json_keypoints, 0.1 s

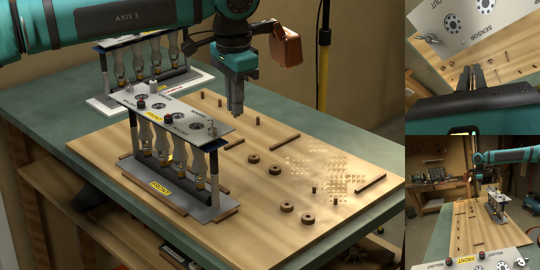R 746 -119 1052, 0 0 -100, 3 100 0, 12. Camera 218 -1101 1608, 37 79 -48, 89 -44 -5
{"arm": {"points": [745.9, -118.8, 1172.3, 746.1, -134.6, 1052.3, 746.9, -103.1, 1052.3]}}

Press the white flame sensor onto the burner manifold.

{"arm": {"points": [700.2, -122.2, 1199.8, 700.0, -132.5, 1079.8, 700.5, -112.1, 1079.7]}}
